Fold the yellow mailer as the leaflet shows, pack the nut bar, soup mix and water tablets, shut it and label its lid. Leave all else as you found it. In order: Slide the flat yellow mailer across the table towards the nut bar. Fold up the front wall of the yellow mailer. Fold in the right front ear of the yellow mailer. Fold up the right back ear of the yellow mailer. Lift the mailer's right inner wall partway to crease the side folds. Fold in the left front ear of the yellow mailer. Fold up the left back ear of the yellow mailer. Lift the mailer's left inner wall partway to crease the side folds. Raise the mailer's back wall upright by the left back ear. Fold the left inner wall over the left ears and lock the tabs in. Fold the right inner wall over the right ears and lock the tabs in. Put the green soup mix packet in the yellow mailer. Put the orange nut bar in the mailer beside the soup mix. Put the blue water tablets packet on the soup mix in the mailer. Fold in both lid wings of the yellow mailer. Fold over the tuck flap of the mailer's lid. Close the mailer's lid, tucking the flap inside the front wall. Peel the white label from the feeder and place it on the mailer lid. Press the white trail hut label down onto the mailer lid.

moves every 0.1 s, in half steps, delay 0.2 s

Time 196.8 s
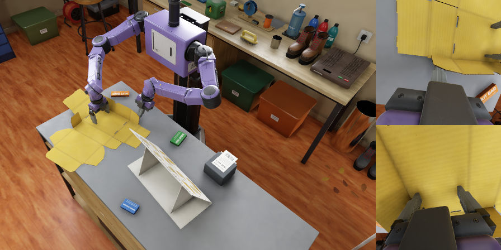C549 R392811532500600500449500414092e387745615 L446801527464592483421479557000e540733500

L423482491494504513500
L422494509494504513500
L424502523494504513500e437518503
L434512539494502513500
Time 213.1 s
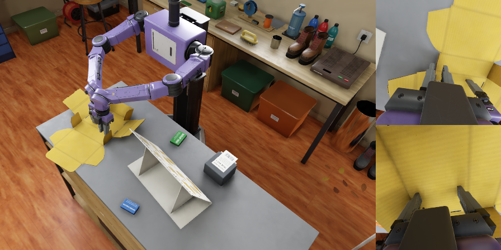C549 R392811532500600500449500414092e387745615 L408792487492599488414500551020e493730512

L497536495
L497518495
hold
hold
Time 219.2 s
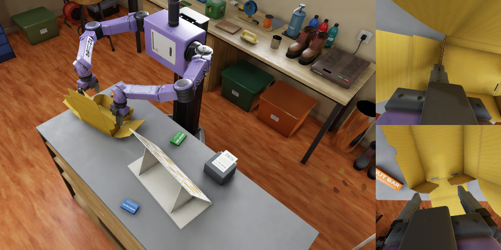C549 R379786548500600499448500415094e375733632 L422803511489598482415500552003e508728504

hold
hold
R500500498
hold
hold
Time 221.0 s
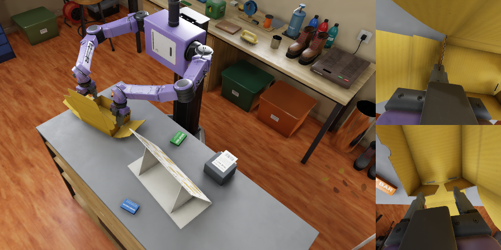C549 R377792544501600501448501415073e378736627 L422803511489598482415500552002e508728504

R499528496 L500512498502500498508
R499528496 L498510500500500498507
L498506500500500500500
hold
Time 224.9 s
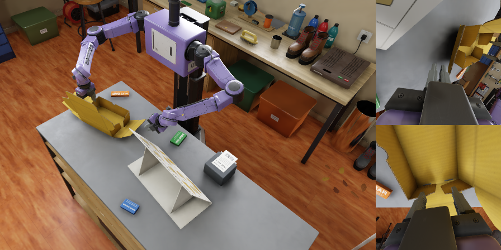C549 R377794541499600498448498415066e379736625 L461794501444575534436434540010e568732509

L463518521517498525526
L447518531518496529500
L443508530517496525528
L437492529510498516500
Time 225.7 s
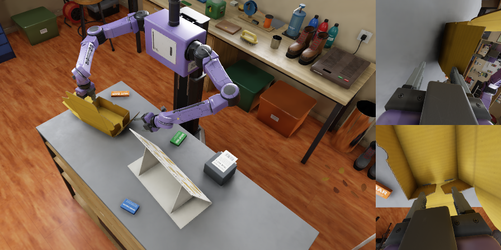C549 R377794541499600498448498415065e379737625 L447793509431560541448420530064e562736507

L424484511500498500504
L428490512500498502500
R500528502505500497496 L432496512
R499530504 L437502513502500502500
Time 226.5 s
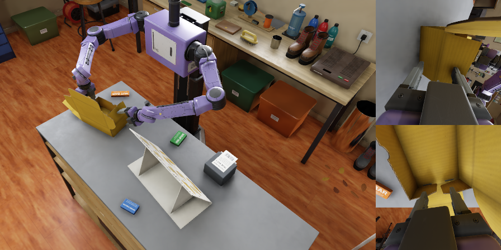C549 R377794541498600498448498415056e379737626 L426790514430558541450419530072e544737501

R501534504 L473504502
hold
hold
hold
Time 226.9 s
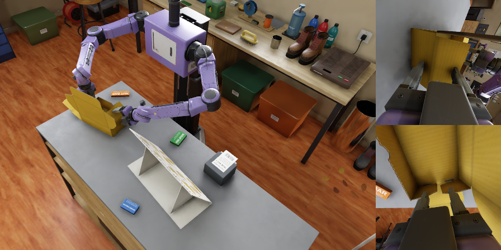C549 R377795541498600498448498415051e379737626 L421790515429557542451418529072e540739501

L490508501494500487500
L488514500486502474497
L486516502479502463500
R499534506 L486518500476500458497
L488518500476500458500
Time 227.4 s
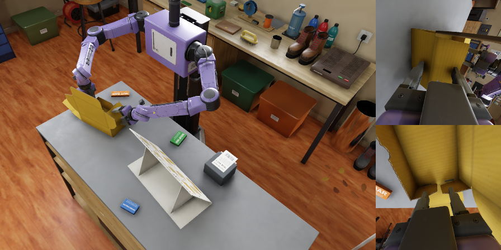C549 R377795541498600498448498415051e379737626 L420791516434564539445423533069e536734500

L488518500476500458500
L490518499476500458497e426452508
L492520499474500458494e426458512
L492522499474500458500
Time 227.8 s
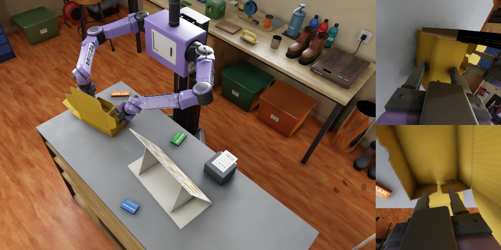C549 R377795541498600498448498415050e379737626 L419793516451582529429443542063e525725500

L492524499473500460497
L495526495473498466500
L493528493467496475497
L494528489462494484500
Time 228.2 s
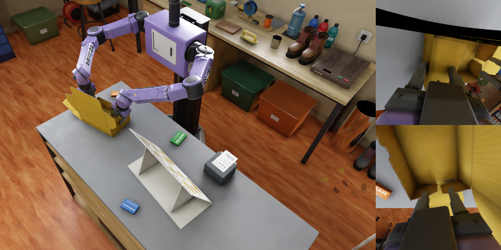C549 R377795541498600498448498415050e379737626 L419795516471594516419467548057e512719503

L492530487456494494497e459474520
L492530485456494500500
L490534484455494506494
L492532483454496508500
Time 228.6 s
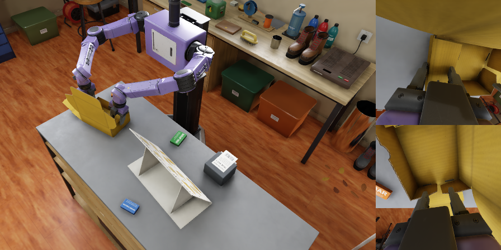C549 R377795541499600498448498415050e379737626 L419799515480598494415486551052e505713507

L490534482454498510493
L495532481454500508500e460492523
L496532483457500506493
L498524484469500502500
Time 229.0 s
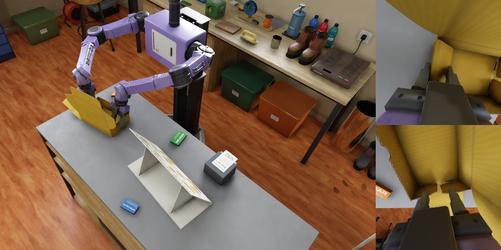C549 R377794541498600498448498415051e379737626 L419803512476592468414495551041e499710511

L499518490482500499493
L501510490
L505508493498498498493
L508508489
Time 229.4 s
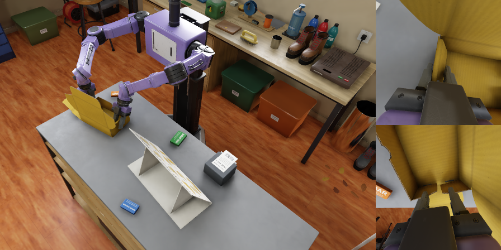C549 R377795541498600499448498415051e379737626 L419805510474585454414502552031e496709513

L510508489497498495493
L512506488
L512506488497498493493
R499534504 L512506488
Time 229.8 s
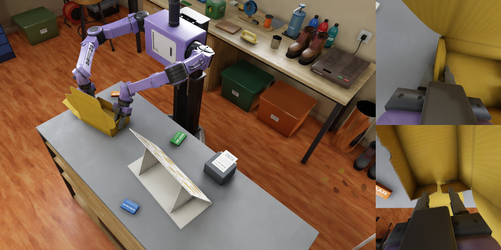C549 R377795541499600498448498415050e379737626 L419805510472585454415500552025e498709512

L508508489497498493493
L505512491
L503516492499498496494
L503522492
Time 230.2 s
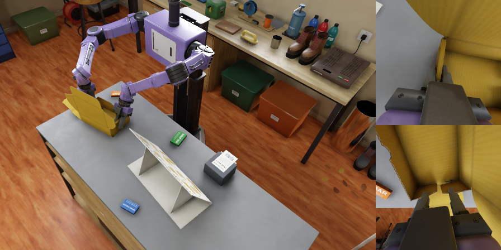C549 R377795541499600498448498415050e379737626 L421805510473585454414500552017e498708512

L501530492
L501538492
L503546492
L503552492
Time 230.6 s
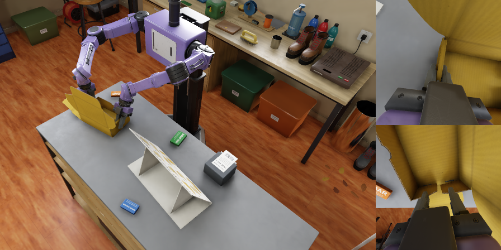C549 R377795541499600498448498415051e379737625 L421805510473584454414500551015e498709512

L503552492
L503548492e490528499
hold
L503542492499500496500
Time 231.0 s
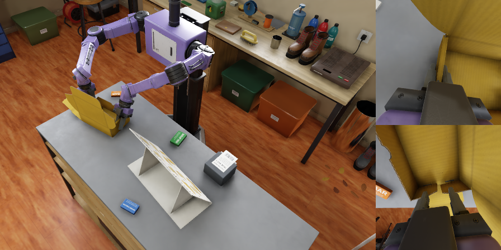C549 R377795541499600498448498415051e379737625 L421807510473584454414500551016e497710512

hold
hold
hold
L503518492497500495510
L503500492497500495509
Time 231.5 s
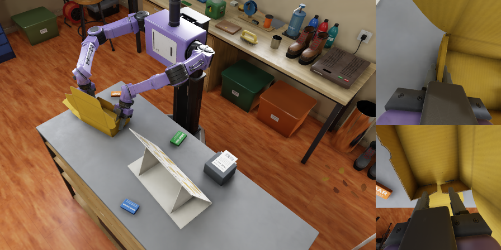C549 R377794541499600498448498415051e379737625 L421808510473585454414500551015e497711511

R499534504 L501494492
L499494492496500499492
L497498493496500499500
L499498492496500497493
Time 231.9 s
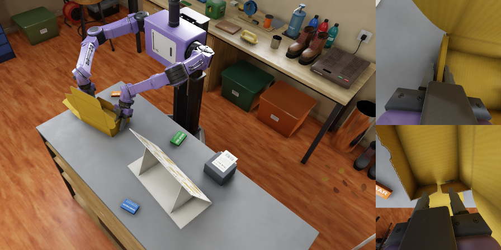C549 R377795541499600499448498415050e379737626 L421807510475585455414502551017e497710512

hold
L501500492496500497494
hold
L501502492496498497494
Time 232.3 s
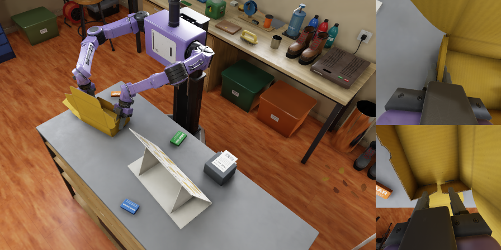C549 R377795541499600499448498415050e379737626 L421806510475585454414503552013e497709512

hold
L501502492496498497509
L499502492498498500500
hold
L499510494500500502500
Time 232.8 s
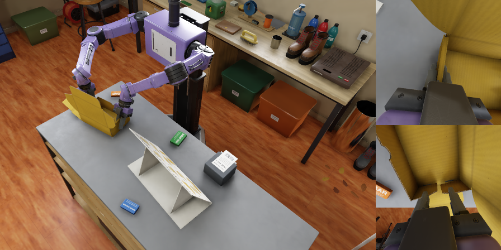C549 R377795541499600499448498415050e379737626 L421806510475585453414503551013e497709512

L499516494500500500500
L499524494
L499526494
L499534494e494522497
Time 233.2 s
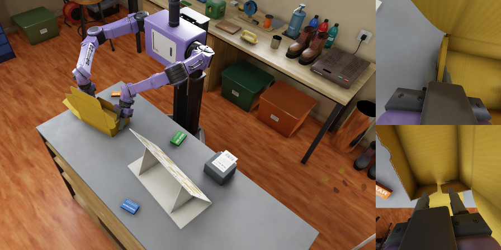C549 R377795541499600499448498415050e379737626 L421807509474585454414502551014e497709512

L499538494
hold
L499534492
hold
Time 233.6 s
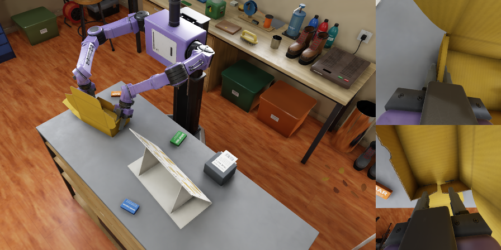C549 R377795541498600498448498415050e379737625 L421808510474585454414501551014e497711512

hold
hold
hold
R499494508 L499522492
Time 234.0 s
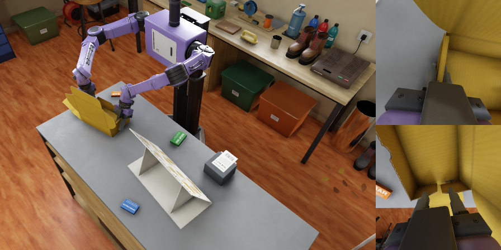C549 R377795541499600498448498415050e379737625 L421808510474586455414501551014e497711512

R496460514503502496497e490478515 L499516492
R487448520503514490500e487472518 L499514490
R478448525504526484494e489480523
R471472530507536479500e491486523
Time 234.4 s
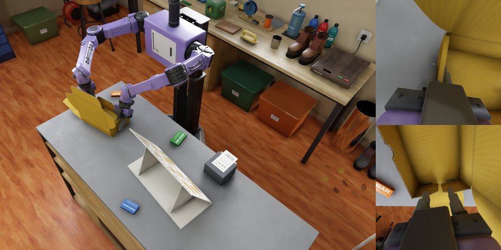C549 R377790544500600500446500416047e377735627 L421808510474586456415501552014e498711511

R463488531507540477494e491490523
R461496533505542477500e489494523
R459498532505544479495
R461496535505544479500 L499514492
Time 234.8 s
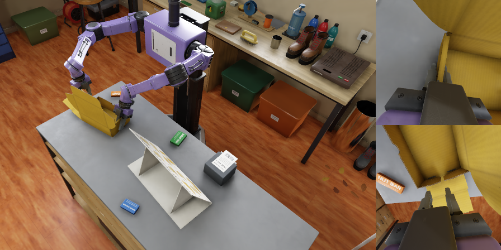C549 R372786549513599501430510429035e376733631 L421808510474586455415501552014e498710511

R459496534507544477494
R461496533507542477500
R459498531507542477495
R459500531505542479500
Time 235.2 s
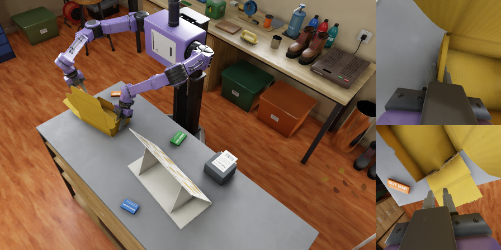C549 R365785555525597500417522449024e374732636 L421808510474586455415502552014e498710511

R459502531505544479500e493510523
R459506531505544477500e493510519
R457510530507544477496e497514520
R455512530505542477500e496510516
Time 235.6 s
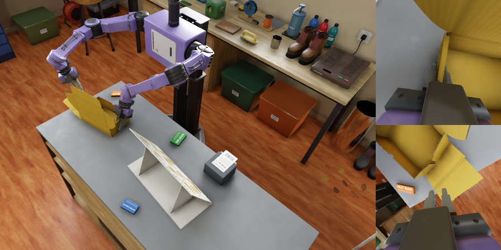C549 R360784560535594496411532469019e373732639 L421808510474586455415501552014e498710511

R454516528505542479500
R454516528505542479500
R456520526507544477495
R456520526507544477500
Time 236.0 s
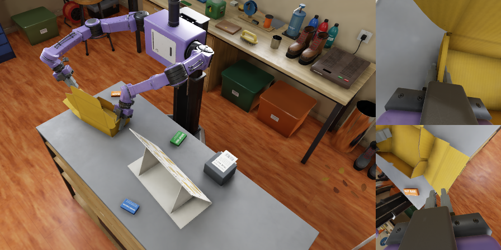C549 R352786566546588487411546495015e372734642 L421808510474586455415501552014e497710511

R458524522507544477500
R463528517505542479500
R472538510505542479500
R488552500505542479500
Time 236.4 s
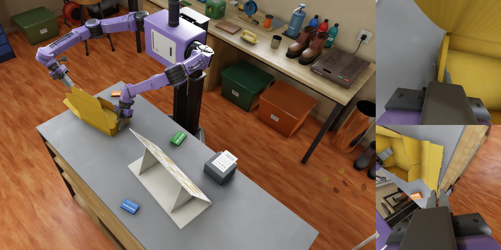C549 R345789570553582478420557518010e373736643 L421808510474586455415501552014e497710511

R499562492505540479500
R506550489504530484500
R503530490
R501512494
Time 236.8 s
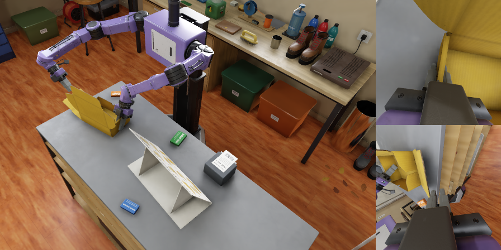C549 R344797570556576469432564535010e373739644 L421808510474586455415501552014e497710511

hold
hold
hold
R518508486492500487507
R538512477485502476540
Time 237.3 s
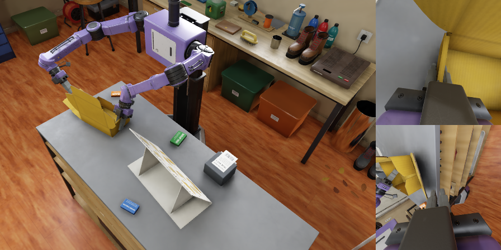C549 R344799570556575466435566539010e373741644 L421808510474586455415501552014e497710511

R553508467482502469540e508536499
R558498464484502473520
R556480462490500482500
R552468461
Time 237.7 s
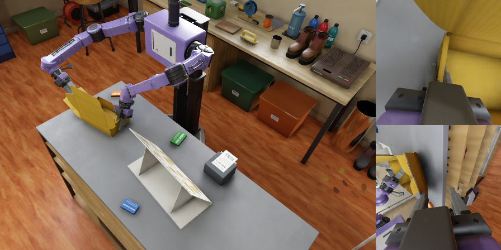C549 R352800566566564460445577533066e374745644 L421808510474586455415501552014e498710511

R550462459499500496500
R551466453
R550472449
R548478444
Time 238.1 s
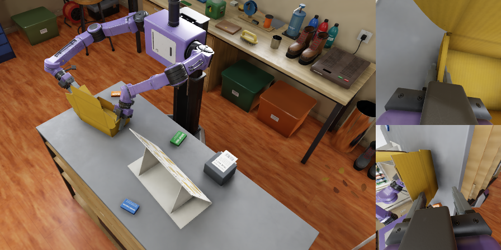C549 R359795560568560459448580531066e373745646 L421808510474586455415501552014e498710511

R548484444
R548490444500500498503e505504479
R546496448498500498500
R544500450499500496503
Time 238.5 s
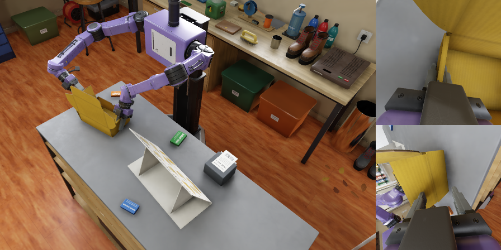C549 R369790551568560459449580531069e373743644 L421808510475586455414502552014e497710512

R541504453
R539504455498500498500
R534506462503500507500
R527508469508500515500
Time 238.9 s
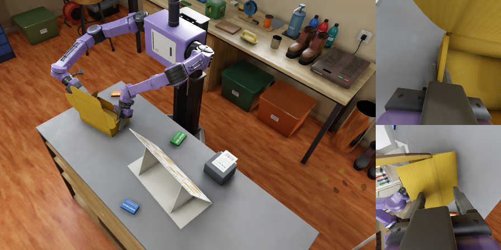C549 R375790544569559458450581531071e374744641 L421808510475586455414502551014e497710512

R519512479516502527500
R512514486521502535495e496472487
R508516489525500540500
R505516493526500542500
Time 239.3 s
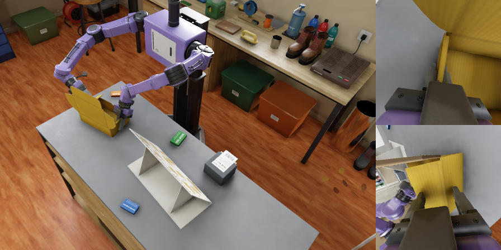C549 R380791540564567461443575534071e375742638 L421808510475586455414502551014e497710512

R503516494526500542500
R501518496526500542494
R499522496524500542500
R499524496524500542497
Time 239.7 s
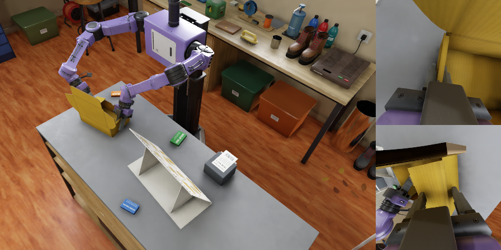C549 R381793539546585472428553544061e374736636 L421808510475586455414502551014e497711512

R497524495518502543500e510474473 Le492506503
R495526493510504542497
R491526491498506542500
R490530488488506543497
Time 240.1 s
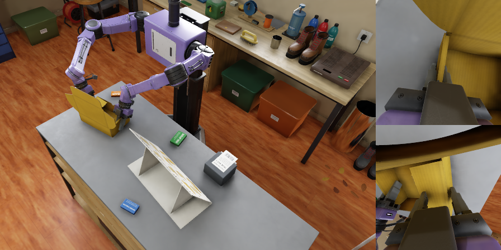C549 R381796539524596484418529549055e376730630 L421808510475586455414502551014e497710512

R488532488480508542500
R488534486472506538495e488500527
R486532488469504536500e488508529
R488534488469502534493
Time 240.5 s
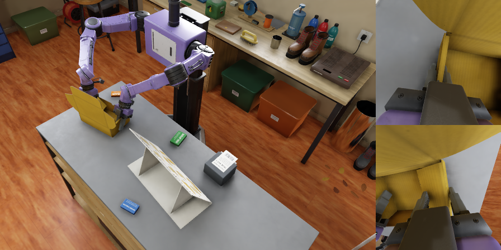C549 R379800538499597477415511552048e376727631 L421808510475586455414502551014e497710512

R483532490471502536500
R485530490475500535493
R487524494482500528500
R491516495490500515493
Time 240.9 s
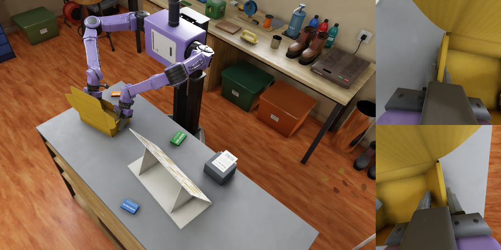C549 R376804537476588460415500552036e374728636 L421808509475586455414502551014e497710512

R490512499
R492512501500502502493
R488510502502502502500
R485510504504502503493
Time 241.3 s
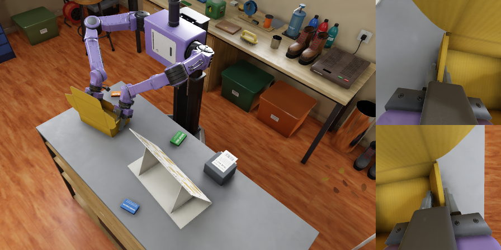C549 R375805537471585455414498551028e373728638 L421808509475586455414502551014e497710512

R483508506
R483508506
R483508506505502505493
hold
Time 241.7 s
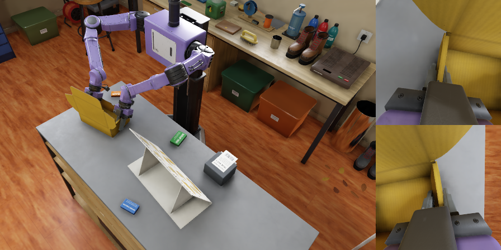C549 R375805537473584454414500551025e373728638 L421808509475586455414502551014e497710512

R485512504505502505493
R488516502
R490522501503502505493
R490530501
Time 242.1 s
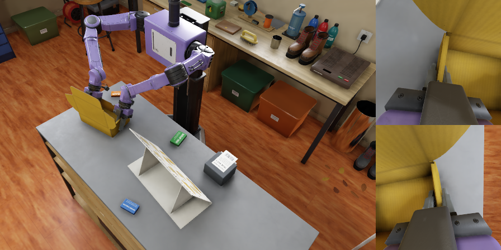C549 R374805537473584454414500551019e373728639 L421808509475586455414502551014e497710512

R490538501 L499518494
R492546501 L497520493
R492552501506502503494e503524490 L497524493
R492556503e503526490 L497526493
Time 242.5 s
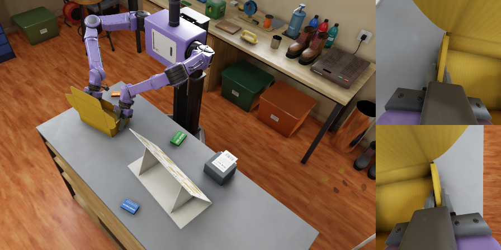C549 R374805538472584453414500551018e373728639 L421808509475586455414502551014e497711512

R492558503
hold
R492548501
hold
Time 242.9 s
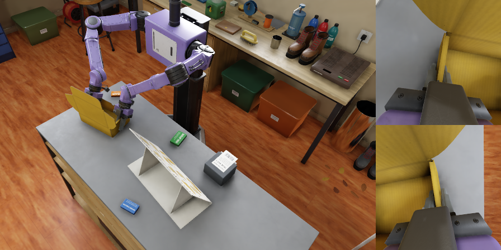C549 R374807538471584453414499551017e373730639 L421808509475586455414502551014e497711512

hold
R492520499506502503490
R492502499506502503510
R492498499506502503508
L499526494
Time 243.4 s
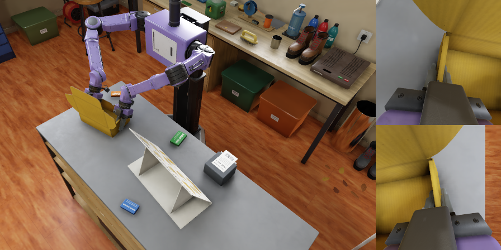C549 R374807538472584454414500552015e373730639 L421808509475586455414502551014e497711512

hold
R494502497502500502492
hold
R494502497502500502493
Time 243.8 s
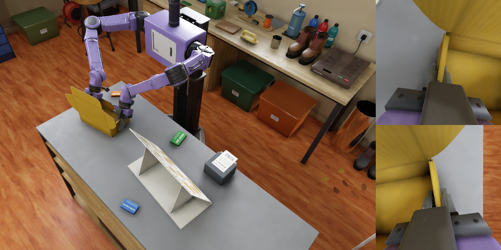C549 R374807538471585456415498552016e373729638 L421808509475586455414502551014e497711512

hold
R494502497504502503494
hold
R494502497504502503494
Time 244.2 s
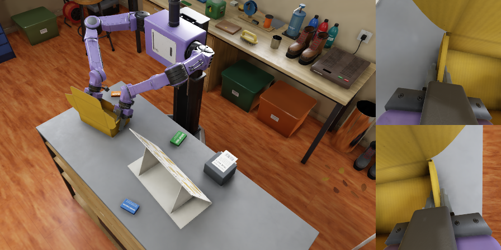C549 R374806538471585455414497551013e373729638 L421808509474586455414501551014e497711512

hold
R492504497502502502509
R494504497
R495506495500500500500
